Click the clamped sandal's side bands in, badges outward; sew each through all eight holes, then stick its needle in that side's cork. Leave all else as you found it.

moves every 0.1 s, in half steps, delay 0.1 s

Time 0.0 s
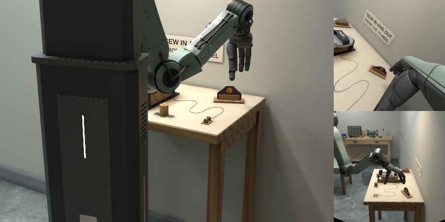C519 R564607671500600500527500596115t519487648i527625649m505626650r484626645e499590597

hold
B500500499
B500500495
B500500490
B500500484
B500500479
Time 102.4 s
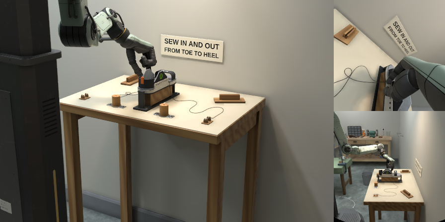C519 R481620709524594478577495563002t519541649i522571650m508553590r486548580e435561614

hold
hold
R499502497
R497502496i499501500
R494502499
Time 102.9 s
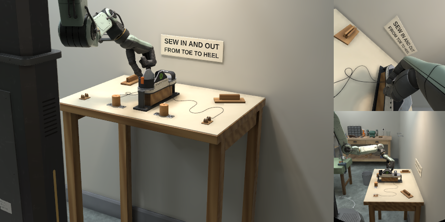C519 R480620708525594478577495563003t519541649i522572650m508553590r486548580e435561614

R490502501
R488508505
R490512506i500498500
R494514506i500499500
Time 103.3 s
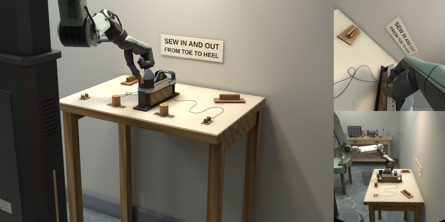C519 R479621709525594478577495563003t519541649i521573650m508553590r486548580e435561614

R498516504
R500510500
hold
hold
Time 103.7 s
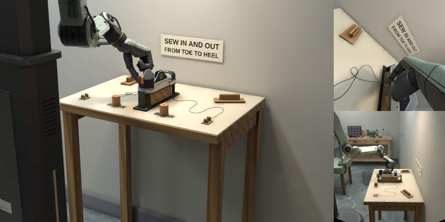C519 R478624709524594478577495563002t519541649i521572650m508553590r486548580e434561615

R504498502
R505498503
R504498500
hold
hold
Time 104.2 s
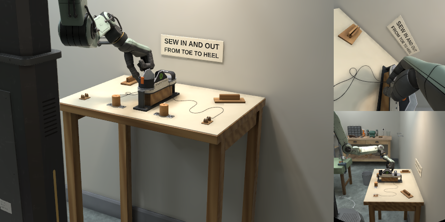C519 R479623710524594478577495563002t519541649i521572650m508553590r486548580e435561615

hold
hold
R502500501
hold
hold
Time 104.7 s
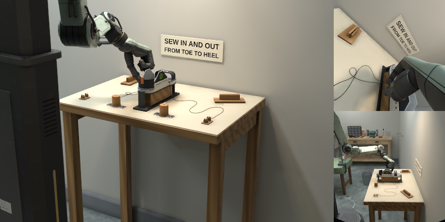C519 R479623710524594478577495563002t519541649i521572650m508553590r486548580e435561615

R501498498
hold
R501500498
hold
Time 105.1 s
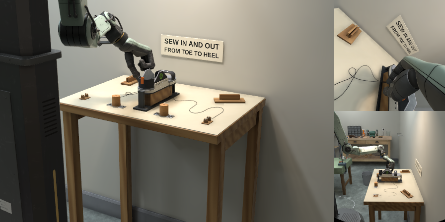C519 R479623709524594478577495563002t519541649i521572650m508553590r486548580e435561615

hold
hold
hold
R497486505506496506500
R498470508511490513500t500501500i500498500
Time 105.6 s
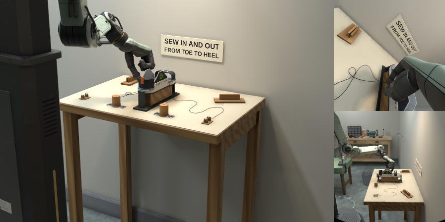C519 R479623709524594478577495563002t519541649i521572650m508553590r486548580e435561615

R503462506514486519500t500502500
R512458502518484521500m500500498r500500499
R520452497520482522500t500502500i500499500m500499500r500500501
R525452491521482523500i500498500m500500499r500500499
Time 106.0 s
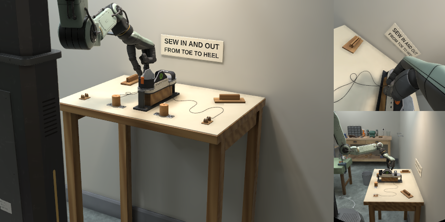C519 R479615711513599490571498570000t519542649i521570650m508553589r486548579e436562609

R536454484521484523500i500499500m500500501r500500501
R547462473520484522500
R554486468518484521500
R552516467514488517500
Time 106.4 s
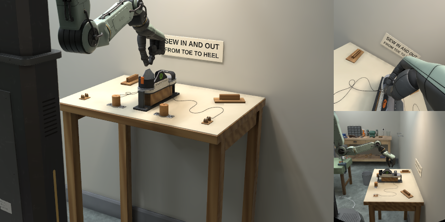C519 R486605709496600506561498579000t519543649i522569650m508552589r486548580e438563602

R530538482509494509500
R506550497503498504500
R495546502
R494536503
